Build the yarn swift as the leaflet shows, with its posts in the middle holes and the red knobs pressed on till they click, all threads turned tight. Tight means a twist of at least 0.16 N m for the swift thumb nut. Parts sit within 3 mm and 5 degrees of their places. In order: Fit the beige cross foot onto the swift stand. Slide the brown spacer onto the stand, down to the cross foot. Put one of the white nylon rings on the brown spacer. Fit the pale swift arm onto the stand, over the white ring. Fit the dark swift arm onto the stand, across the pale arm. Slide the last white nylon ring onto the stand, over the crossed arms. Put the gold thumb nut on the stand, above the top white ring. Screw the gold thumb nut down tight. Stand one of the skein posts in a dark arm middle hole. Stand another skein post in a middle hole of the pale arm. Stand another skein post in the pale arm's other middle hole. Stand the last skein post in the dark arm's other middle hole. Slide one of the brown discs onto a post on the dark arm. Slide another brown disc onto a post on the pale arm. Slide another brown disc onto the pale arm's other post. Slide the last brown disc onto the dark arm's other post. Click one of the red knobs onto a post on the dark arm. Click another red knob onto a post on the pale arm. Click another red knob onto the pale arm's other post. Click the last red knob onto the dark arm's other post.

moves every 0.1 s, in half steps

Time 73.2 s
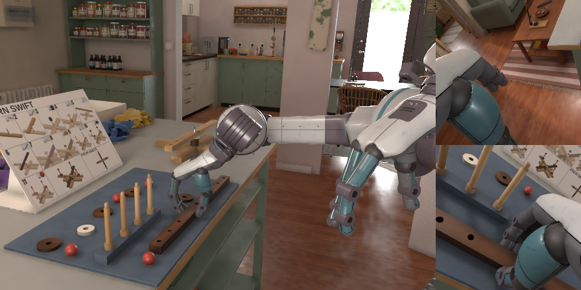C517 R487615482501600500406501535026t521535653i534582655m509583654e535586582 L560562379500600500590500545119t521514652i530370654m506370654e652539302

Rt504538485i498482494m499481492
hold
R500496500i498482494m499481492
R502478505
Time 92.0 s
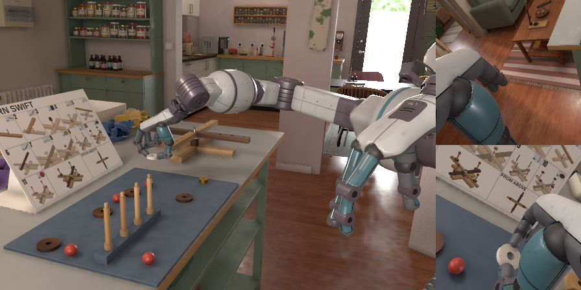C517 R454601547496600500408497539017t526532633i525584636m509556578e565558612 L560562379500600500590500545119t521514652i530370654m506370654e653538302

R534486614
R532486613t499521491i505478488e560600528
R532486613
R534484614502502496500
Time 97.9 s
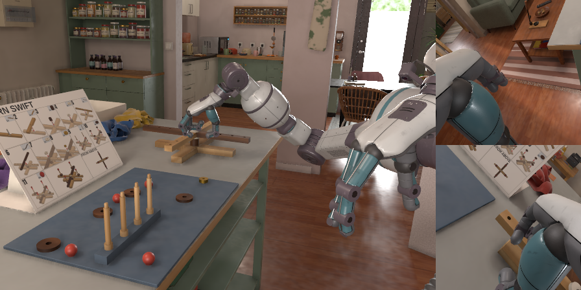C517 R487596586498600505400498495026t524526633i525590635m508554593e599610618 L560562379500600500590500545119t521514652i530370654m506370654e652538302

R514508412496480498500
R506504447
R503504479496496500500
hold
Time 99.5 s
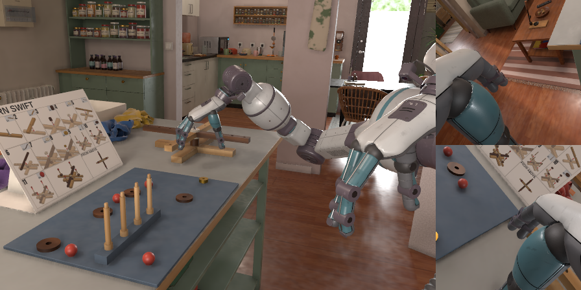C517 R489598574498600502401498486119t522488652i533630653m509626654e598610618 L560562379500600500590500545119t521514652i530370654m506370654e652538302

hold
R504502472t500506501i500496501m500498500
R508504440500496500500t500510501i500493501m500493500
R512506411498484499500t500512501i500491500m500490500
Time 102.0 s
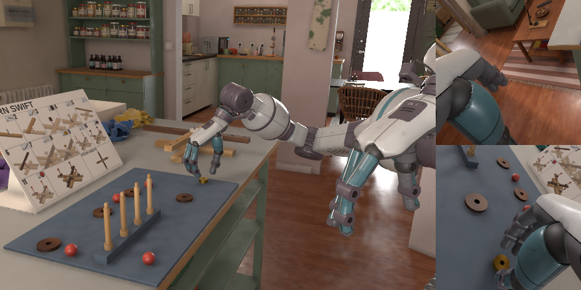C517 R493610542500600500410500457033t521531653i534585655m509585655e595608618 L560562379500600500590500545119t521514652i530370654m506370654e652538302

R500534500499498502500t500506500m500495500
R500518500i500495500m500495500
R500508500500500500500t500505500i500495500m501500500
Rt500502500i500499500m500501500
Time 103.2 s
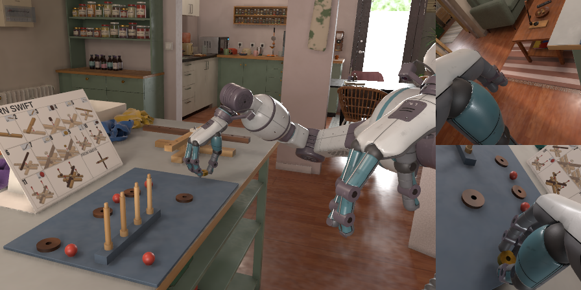C517 R493608546499600500410499456017t521540653i534578654m509578654e596609617 L560562379500600500590500545119t521514652i530370654m506370654e653538302

R484458601500490500500t503530489i497484495m499485494
R484468609500486500500t504534486i497482494m499484493
R483474611501482498500t505535485m499483492
R484476609501482498500i497482493m499483493
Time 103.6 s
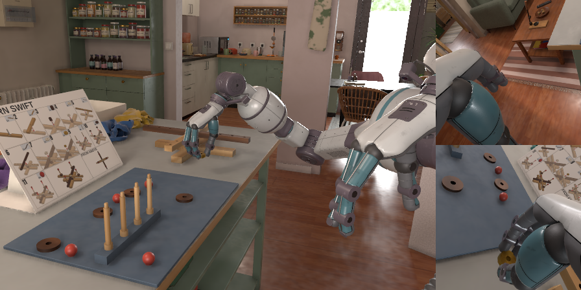C517 R490601568499600499415499448017t521540653i534578655m509578654e597611617 L560562379500600500590500545119t521514652i530370654m506370654e653539302

R484476609503482499500
R484476609502484501500
R484474609502484501500
R484474609501482498500
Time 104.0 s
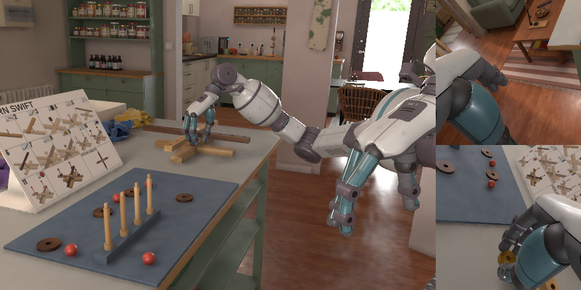C517 R486596590499600499422498438017t522541652i534578654m509578654e595608618 L560562379499600500590500545119t521514652i530370654m506370654e653539302

R484474609503482499500
R484474609503484499500
R484476609503484499500e472440510
R482476609503484499500
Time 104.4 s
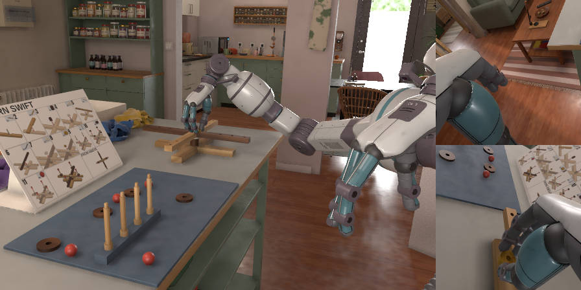C517 R483591613499600498430498429017t522541652i534578654m509578654e590599619 L560562379499600500590500545119t521514652i530370654m506370654e653538302

R485478603503488499500
R486484593503494499500
R488498568
R493510542
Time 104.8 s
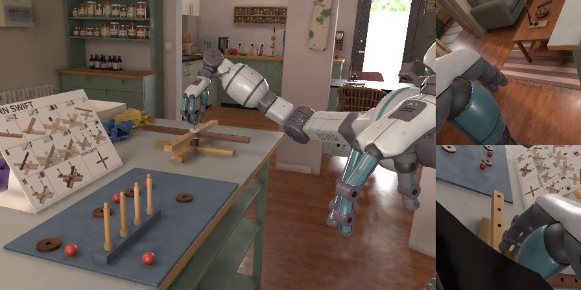C517 R480588631499600498435498424017t522541652i534578654m509578654e584589619 L560562379500600500590500545119t521514652i530370654m506370654e653538302

R497512519
hold
hold
R500500500
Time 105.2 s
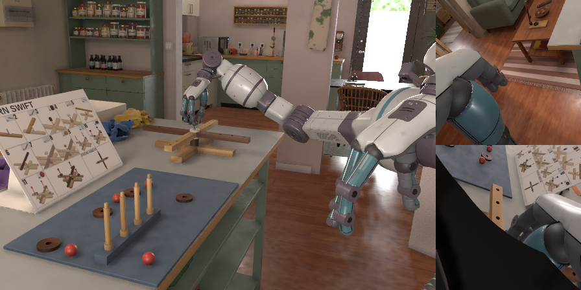C517 R480589634499600499434499425017t522541652i534578654m509578654e584588619 L560562379500600500590500545119t521514652i530370654m506370654e653538302

hold
R500500500500516500500
R500500500500532500500
R501502498502540501500
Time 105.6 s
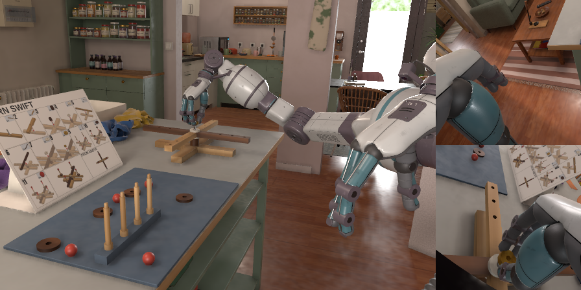C517 R480590634500600499427499432017t522541652i534578654m509578654e586591620 L560562379500600500590500545119t521514652i530370654m506370654e653538302

R501502498502540501500
R501502498500540500500
R500500500499538502500
R500502500499524502500
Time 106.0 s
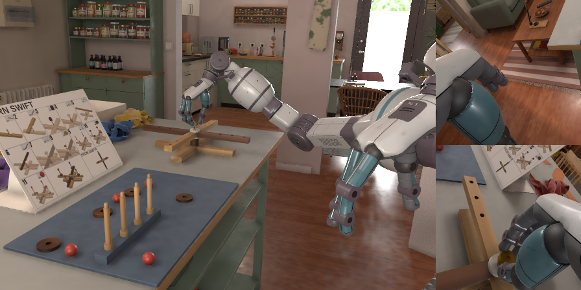C517 R480590633500600500411499455017t522541652i534578654m509578654e590598619 L560562379500600500590500545119t521514652i530370654m506370654e653538302

hold
R500500500500502500500
hold
hold
Rt504534486i496480493m499482492
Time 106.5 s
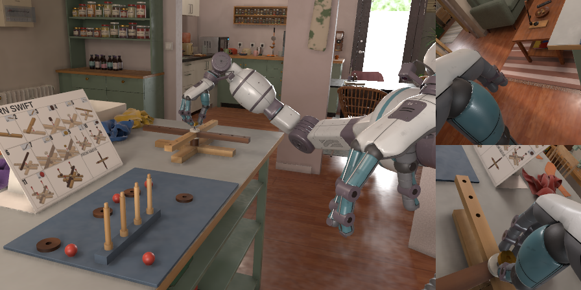C517 R480590634499600500409499459017t522541652i534578654m509578654e590599619 L560562379500600500590500545119t521514652i530370654m506370654e653538302

R502500501501500503500
R503500499500500504500
R503502499
R500504500
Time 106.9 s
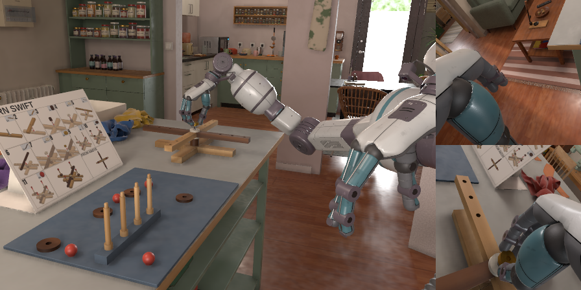C517 R481590634497600500409497459017t521541653i533578655m508578654e591600619 L560562379500600500590500545119t521514652i530370654m506370654e653538302

R500508500
R500512500
R500512500e508502502
R500498500e500498500
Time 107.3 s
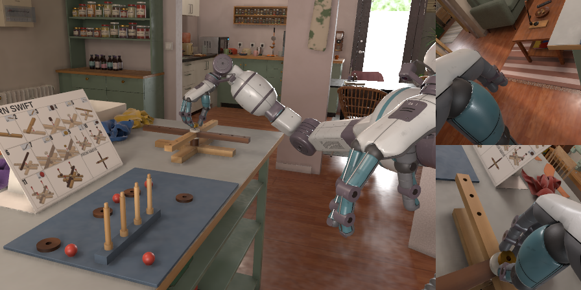C517 R480592633497600500409497459017t521541653i533578655m508578654e592601619 L560562379500600500590500545119t521514652i530370654m506370654e653538302

hold
hold
hold
hold
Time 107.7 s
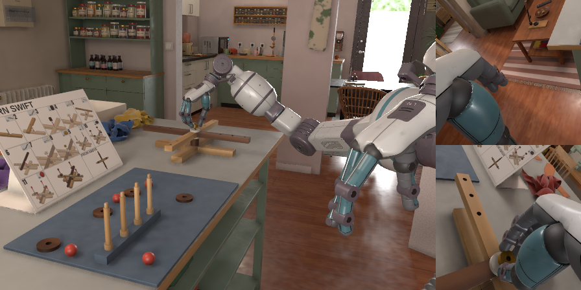C517 R480592634497600500409497459017t521540653i533578655m508578654e592601619 L560562379500600500590500545119t521514652i530370654m506370654e653538302

hold
hold
hold
hold
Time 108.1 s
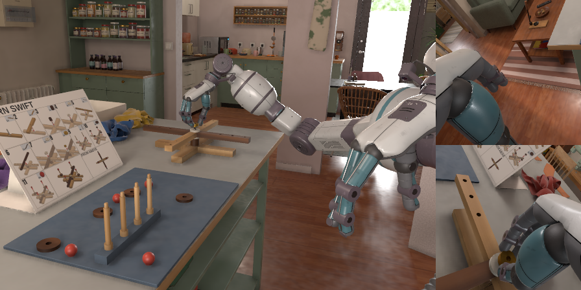C517 R480591634497600500409497459017t521540653i533578655m508578654e592601619 L560562379500600500590500545119t521514652i530370654m506370654e653538302

R500504500
R500508500
R500512500
R501512498
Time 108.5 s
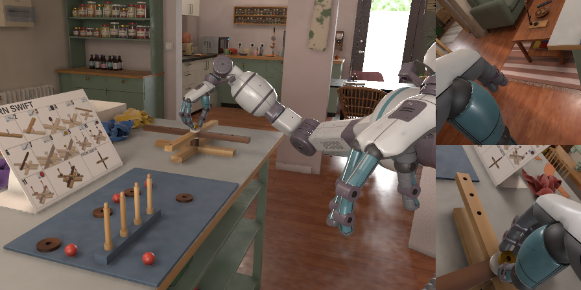C517 R480592634497600500409497459017t521540653i533578655m508578654e592601619 L560562379500600500590500545119t521514652i530370654m506370654e653538302

R500500500
hold
R500500500
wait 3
R499500497501502498500t503529489i498483494m500485494
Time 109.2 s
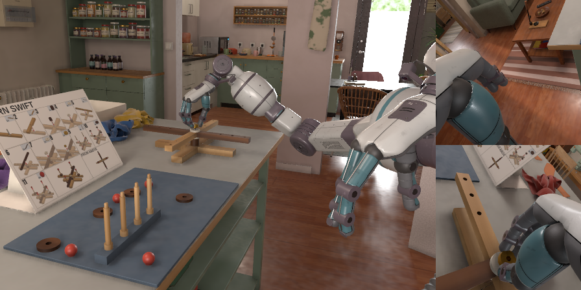C517 R480592634497600500409497459017t521540653i533578655m508578654e592601619 L560562379500600500590500545119t521514652i530370654m506370654e653538302

R499502497502512496500t501512497i499493498m500494498
R499502497500548496500t501500500i500501500m499500500
R499502497499588497500t500501500i499500500m499500500
R501502498500610500500m500499500
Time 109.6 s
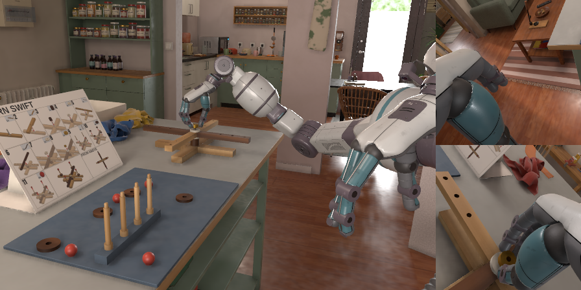C517 R480592633500600500401500489020t520538653i534579655m508579655e594604619 L560562379500600500590500545119t521514652i530370654m506370654e653538302

R501502498501614503500
R501502498501614503500
R499502497502614501500t501503499
R498502499501614498500m500498499e469454506
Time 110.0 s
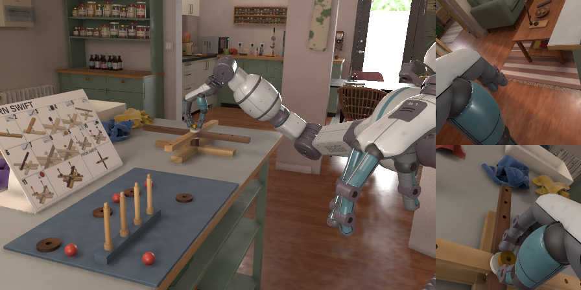C517 R480593633498600500423499563021t520538653i534579655m508579655e595605619 L560562379500600500590500545119t521514652i530370654m506370654e653538302

R500500500501606498500t501501499i500500499m500500499
R500500500503568499500t501496499i499504499m500504499
R500500500503518499500t501492499i499507499m501508499
R502500501501454498500t501492500i500507500m501508499
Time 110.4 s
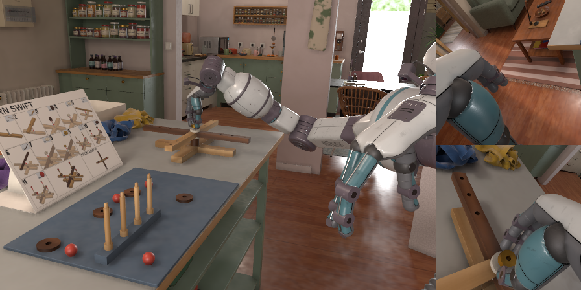C517 R480593633499600500461499592028t522535652i533583654m508583654e590598619 L560562379500600500590500545119t521514652i530370654m506370654e652538302

R502500501501408498500t500496501m501503501e541544500
R503502504500386500500i501500501m500499501
R501500503499384502500
R499500502499386502500i500498500
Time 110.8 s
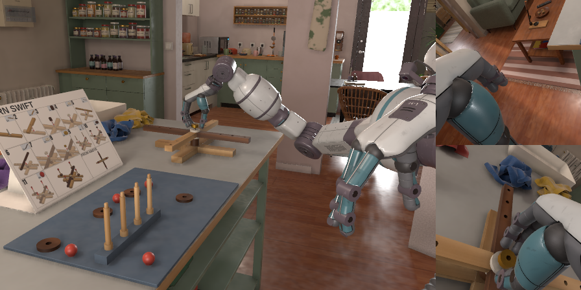C517 R480593633500600501411500545035t522530653i534587655m509586654e596605619 L560562379499600500590500545119t521514652i530370654m506370654e653538302

R500500500499388502500
R501498503499388502500
R501498503497386501500
R499500502497384501500
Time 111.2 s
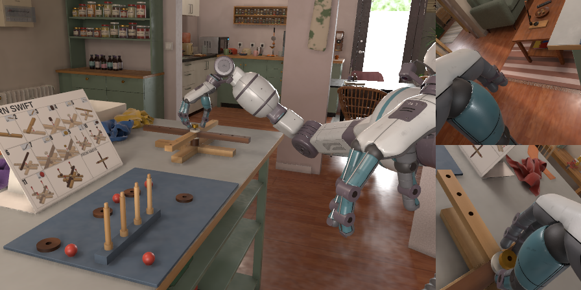C517 R481593633499600501405500468034t522531653i534585654m509585654e593602619 L560562379499600500590500545119t521514652i530370654m506370654e653538302

R497500501498380499500
R499498502498380499500t500503500i500497500m500496500
R499494502498382499500t500504500i500496500m500495500
R500494500500410500500t500504500i500496500m500495500
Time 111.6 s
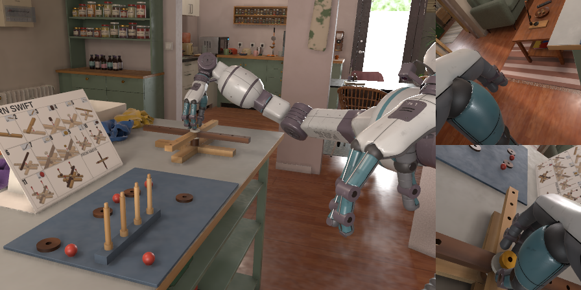C517 R480593633498600500460500408029t522533653i534583654m509582654e580583619 L560562379500600500590501545119t521514652i530370654m506370654e653538302

Rt499504500i500495500m500495500
R502500501499516497500t499504500i500495500
R502502501499568497500t499500500i500501500m500499500e544570511
R502504501500602500500t502512496i499496498m500494497
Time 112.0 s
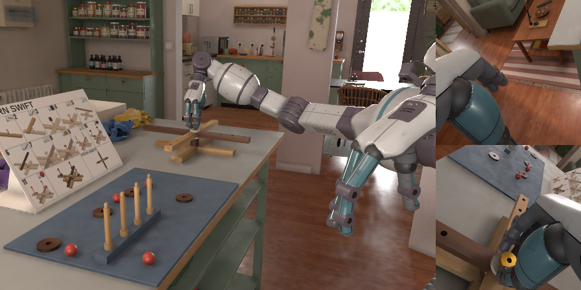C517 R480593633499600500459500409023t520535653i534578654m509580655e580582619 L560562379500600500590500545119t521514652i530370654m506370654e653538302

R502502501499618502500t504523493i498491497m499489495
R501498498498620504500t504525492i498489497m499487495
R501498498499618502500t503524492i499488496m499487494
R501498498501616503500m500487495
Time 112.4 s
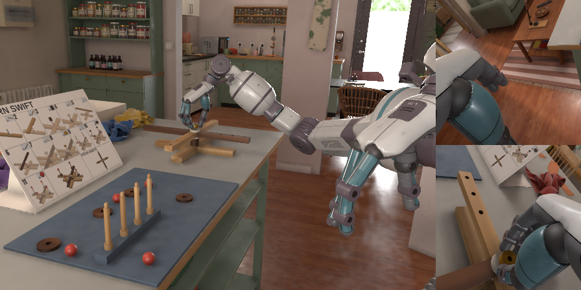C517 R480593633500600500405500468018t522539652i533578654m508578654e592601619 L560562379500600500590500545119t521514652i530370654m506370654e653538302

R501498498501614503500t501521493i499489497m500488495
R501496498501612503500t501520494
R501496498501612503500t501519494i498491497e506492506
R499496497502614501500t500517495i498491497m500490496
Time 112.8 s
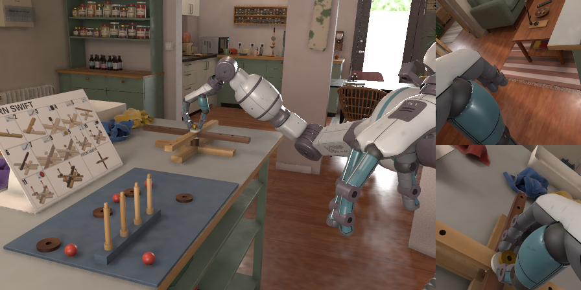C517 R480593633499600499410500545018t523539652i534578654m509578654e597606619 L560562379500600500590500545119t521514652i530370654m506370654e653538302

R499496497502618501500t500515496i498492498
R500496500502612501500t500511497i499494499m500493498
R500494500503572499500t500504499i500498499m500497499
R500494500503518499500t500500499i500500499m499500500
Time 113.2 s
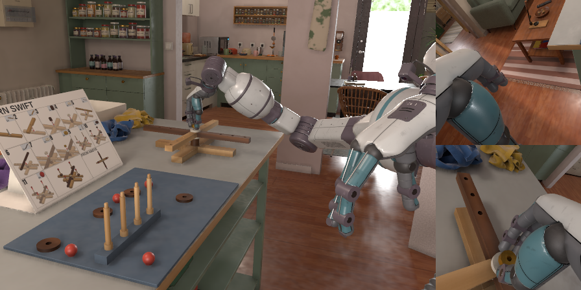C517 R480593633498600500461500592020t522538653i534578654m509579655e590598619 L560562379500600500590500545119t521514652i530370654m506370654e652538302

R502496501501454498500i500501500e523514504
R503498499501408498500t501500500m500501499
R503500499500386500500i500501500
R500500500499384502500t500497500i500503499m501503499
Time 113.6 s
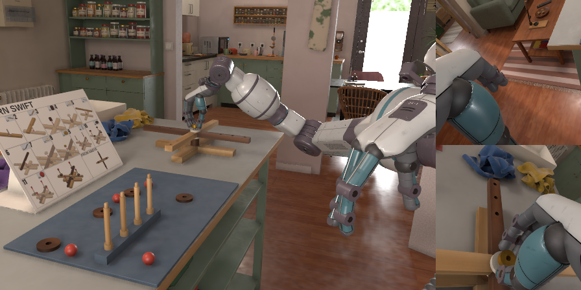C517 R481593633500600500421500562023t523537653i535580654m508581654e596603620 L560562379499600500590501545119t521514652i530370654m506370654e653538302

R499500502499386502500t499495500i499505500m500505500
R500500500499388502500t499495500i499505500m500505500
R501500503499388502500i499503501m500503501
R501500503499386502500
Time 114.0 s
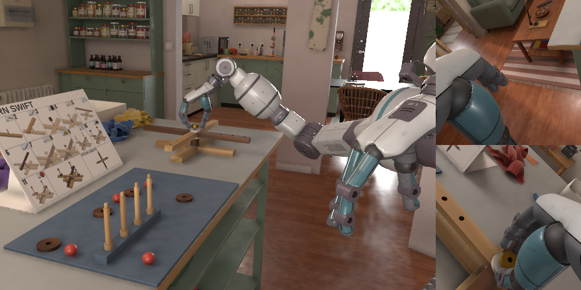C517 R480593633499600501401500488033t522532653i534585654m509586654e595604619 L560562379500600500590500545119t521514652i530370654m506370654e653538302

R499500502497382501500
R497498501498380499500t499499501m500499500
R499498502498380499500t499503501i500496500m500496500
R499498502498384499500i500495500m500494500
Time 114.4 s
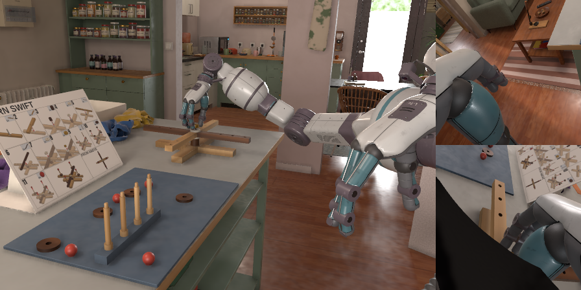C517 R480593633498600501442500418032t522532653i533585655m509585655e584589619 L560562379500600500590501545119t521514652i530370654m506370654e653538302

R499496502498410499500t500505500i500495500m500494500
R500494500501452498500t500502500i500498500m500498500
Rt500509498i500497499m500497498
Rt501518495i499493498m500494497
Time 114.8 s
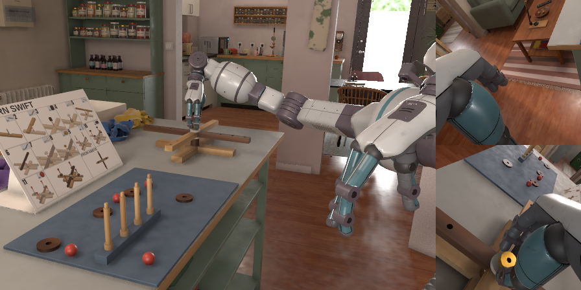C517 R480593633498600500480500402024t521535654i533580655m509579654e576575618 L560562379500600500590500545119t521514652i530370654m506370654e653538302

Rt502523493i499491497m500491496
R498498499500524500500t503522493i499491497
R498498499498568499500t503523493i499490497m499489496e546570511
R498500499498602499500t502520494i499491498m499490497
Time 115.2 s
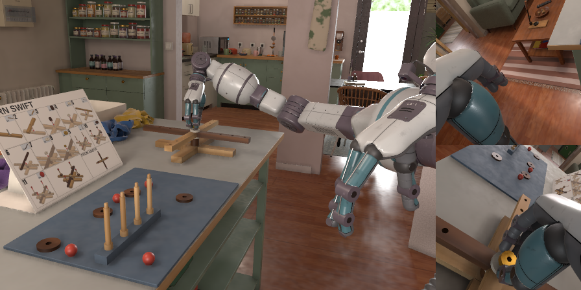C517 R480593633499600500461500408019t522538653i534578654m509578653e579581619 L560562379500600500590500545119t521514652i530370654m506370654e653538302

R502500501499614502500
R501500498501616503500
R501500498499614502500t500517495i498492498m500492497
R500500500499612502500t500515496i498493498m500493497
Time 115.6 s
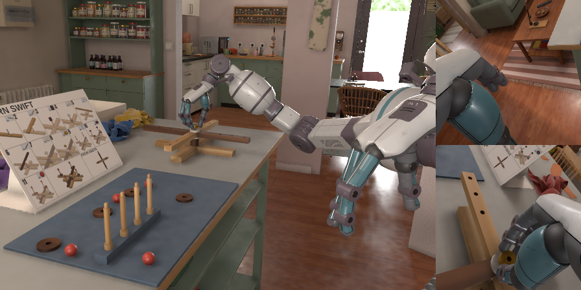C517 R480593633500600500406500465019t523539653i534578654m508578654e592600619 L560562379500600500590500545119t521514652i530370654m506370654e653538302

R500500500501610503500t500513496i498494498
R500500500501610503500t499512497i499495498m500495498e528516504
R501498498501610503500t499511497
R501498498500610500500
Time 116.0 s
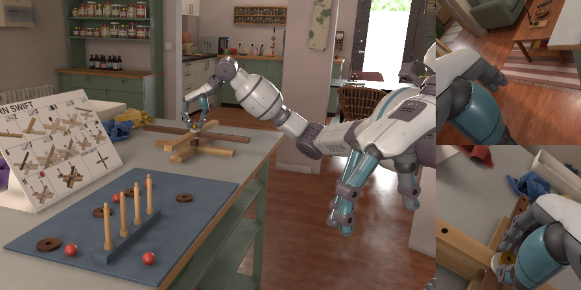C517 R480593633499600500409499541020t522538653i534578654m508579654e598605620 L560562379500600500590500545119t521514652i530370654m506370654e653538302

R498498499500612500500t499512497m500494498
R498498499500614500500
R498496499503586499500t500506498i499497499m500497499
R500496500t501500500i500501500m500501500
